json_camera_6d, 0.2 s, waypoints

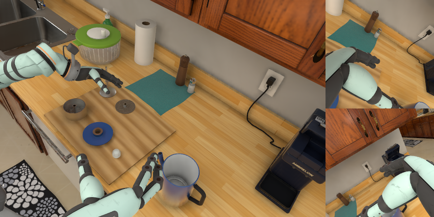R -61 73 330, -10 -47 88, 99 5 15, 81, tips 13 -10 103, 18 89 104, 3 90 105. L -152 -66 734, 79 61 4, -20 33 -92, 81, tips 13 10 103, 18 -89 104, 3 -89 105. Base. Camera 813, 11 -70 -71
{"right": {"position": [-0.061, 0.073, 0.330], "rotation": [0.115, -0.883, -0.455, 0.988, 0.054, 0.145], "gripper": 0.081, "thumb": [0.013, -0.010, 0.103], "index": [0.018, 0.089, 0.104], "middle": [0.003, 0.090, 0.105]}, "left": {"position": [-0.152, -0.066, 0.734], "rotation": [0.572, -0.724, -0.386, -0.204, 0.331, -0.922], "gripper": 0.081, "thumb": [0.013, 0.010, 0.103], "index": [0.018, -0.089, 0.104], "middle": [0.003, -0.089, 0.105]}, "base": [0.000, 0.000, 0.000]}

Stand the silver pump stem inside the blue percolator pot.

{"right": {"position": [-0.063, 0.072, 0.330], "rotation": [0.113, -0.883, -0.455, 0.988, 0.053, 0.144], "gripper": 0.081, "thumb": [0.013, -0.010, 0.103], "index": [0.018, 0.089, 0.104], "middle": [0.003, 0.090, 0.105]}, "left": {"position": [-0.154, -0.067, 0.734], "rotation": [0.571, -0.724, -0.387, -0.204, 0.331, -0.921], "gripper": 0.081, "thumb": [0.013, 0.010, 0.103], "index": [0.018, -0.089, 0.104], "middle": [0.003, -0.089, 0.105]}, "base": [0.000, 0.000, 0.000]}
